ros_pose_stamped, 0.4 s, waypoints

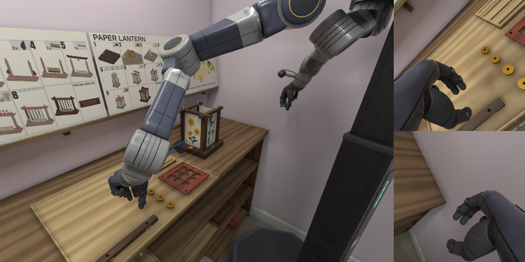R 303 -198 218, 0 0 -100, 83 -56 0, 34, tips 15 23 125, 24 71 126, 6 71 125, -10 40 67, -21 39 60. L 167 607 106, 0 -1 -100, -98 -19 0, 30, tips 15 -24 125, 24 -69 125, 6 -70 126, -10 -40 66, -21 -39 59. Base. Camera -256 693 498, 76 -49 -41, -53 -85 3
right_pose: {position: {x: 0.3028, y: -0.1981, z: 0.2177}, orientation: {x: 0.883, y: 0.470, z: 0.000, w: 0.001}}
right_gripper: {position: 0.0337}
right_thumb: {thumb_x: 0.0149, thumb_y: 0.0226, thumb_z: 0.1246}
right_index: {index_x: 0.0238, index_y: 0.0713, index_z: 0.1255}
right_middle: {middle_x: 0.0063, middle_y: 0.0712, middle_z: 0.1251}
right_ring: {ring_x: -0.0098, ring_y: 0.0402, ring_z: 0.0666}
right_little: {little_x: -0.0212, little_y: 0.0392, little_z: 0.0599}
left_pose: {position: {x: 0.1667, y: 0.6070, z: 0.1061}, orientation: {x: 0.772, y: -0.635, z: 0.003, w: 0.002}}
left_gripper: {position: 0.0301}
left_thumb: {thumb_x: 0.0150, thumb_y: -0.0243, thumb_z: 0.1248}
left_index: {index_x: 0.0238, index_y: -0.0692, index_z: 0.1253}
left_middle: {middle_x: 0.0060, middle_y: -0.0696, middle_z: 0.1258}
left_ring: {ring_x: -0.0097, ring_y: -0.0400, ring_z: 0.0659}
left_little: {little_x: -0.0210, little_y: -0.0385, little_z: 0.0590}
base: {forward: 0.0000, left: 0.0000, turn_left: 0.000}

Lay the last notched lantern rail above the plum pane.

right_pose: {position: {x: 0.3028, y: -0.1981, z: 0.2178}, orientation: {x: 0.883, y: 0.469, z: 0.000, w: 0.002}}
right_gripper: {position: 0.0338}
right_thumb: {thumb_x: 0.0150, thumb_y: 0.0228, thumb_z: 0.1246}
right_index: {index_x: 0.0237, index_y: 0.0709, index_z: 0.1255}
right_middle: {middle_x: 0.0063, middle_y: 0.0707, middle_z: 0.1250}
right_ring: {ring_x: -0.0099, ring_y: 0.0411, ring_z: 0.0661}
right_little: {little_x: -0.0213, little_y: 0.0391, little_z: 0.0597}
left_pose: {position: {x: 0.1335, y: 0.6467, z: 0.0617}, orientation: {x: 0.819, y: -0.573, z: 0.000, w: 0.001}}
left_thumb: {thumb_x: 0.0152, thumb_y: -0.0245, thumb_z: 0.1248}
left_index: {index_x: 0.0238, index_y: -0.0687, index_z: 0.1252}
left_ring: {ring_x: -0.0098, ring_y: -0.0399, ring_z: 0.0659}
left_little: {little_x: -0.0210, little_y: -0.0388, little_z: 0.0582}
base: {forward: 0.0000, left: -0.0001, turn_left: -0.001}
